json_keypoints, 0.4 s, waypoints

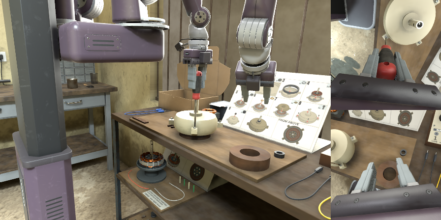R 388 -293 221, 58 28 -76, 45 -89 2, 46. L 354 -74 232, -1 0 -100, 100 -3 -1, 32. Base. Camera -242 -705 352, 57 78 -24, 81 -59 1
{"right": {"points": [318.0, -327.0, 312.1, 373.3, -263.7, 220.3, 403.0, -322.7, 221.3]}, "left": {"points": [355.2, -74.1, 352.0, 380.6, -75.0, 231.8, 328.3, -73.5, 232.1]}, "base": [0.0, 0.0, 0.000]}

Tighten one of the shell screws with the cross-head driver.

{"right": {"points": [317.9, -327.1, 312.1, 373.3, -263.8, 220.3, 403.0, -322.8, 221.3]}, "left": {"points": [354.2, -74.1, 352.2, 366.1, -56.4, 232.2, 340.8, -90.5, 232.2]}, "base": [0.1, 0.1, 0.000]}
